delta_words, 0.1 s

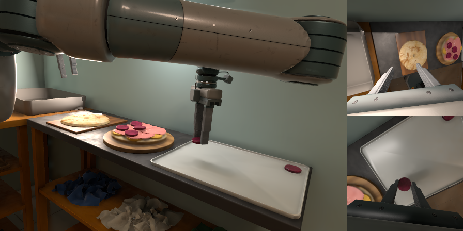R 106 225 706, 0 100 0, 32 -1 -95, 44. L -505 82 1120, 23 96 -14, 81 -27 -52, 80. Base. Camera 307, 2 22 98, 100 -8 0

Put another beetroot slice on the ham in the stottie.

R left 44 up 7 away 52 ccw 2 close 1 L right 0 B500500500
